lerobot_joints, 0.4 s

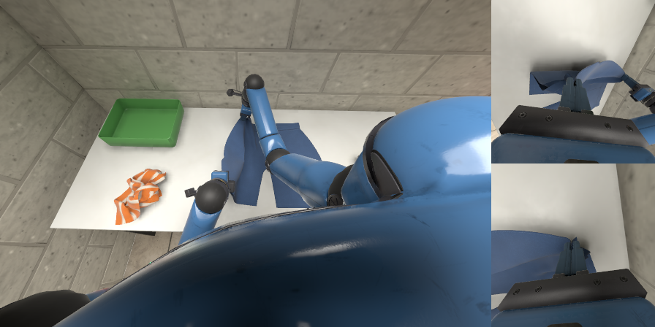R joints 6 31 80 9 -101 116, 651 -239 101, 20 13 -97, 86 -50 11, 4. L joints -54 -6 140 -15 -104 -68, 337 -40 167, 48 -23 -85, 77 -35 53, 4. Torso joints 664. Base. Head -22 63. Camera 89 -24 769, 42 -17 -89, -38 -93 0
{"right_j1.pos": 5.7, "right_j2.pos": 31.3, "right_j3.pos": 80.1, "right_j4.pos": 8.9, "right_j5.pos": -100.5, "right_j6.pos": 116.5, "right_grip.pos": 4, "left_j1.pos": -54.0, "left_j2.pos": -6.1, "left_j3.pos": 139.8, "left_j4.pos": -15.4, "left_j5.pos": -104.3, "left_j6.pos": -68.2, "left_grip.pos": 4, "t1.pos": 663.7, "forward.pos": 0.0, "left.pos": 0.0, "turn_left.pos": 0.0, "pan.pos": -22.0, "tilt.pos": 63.0}

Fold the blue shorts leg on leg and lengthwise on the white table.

{"right_j1.pos": 5.7, "right_j2.pos": 31.1, "right_j3.pos": 79.9, "right_j4.pos": 8.8, "right_j5.pos": -100.0, "right_j6.pos": 116.3, "right_grip.pos": 2, "left_j1.pos": -54.0, "left_j2.pos": -6.5, "left_j3.pos": 139.5, "left_j4.pos": -15.4, "left_j5.pos": -103.5, "left_j6.pos": -68.0, "left_grip.pos": 3, "t1.pos": 688.3, "forward.pos": 0.1, "left.pos": -0.1, "turn_left.pos": 0.0, "pan.pos": -22.1, "tilt.pos": 63.0}
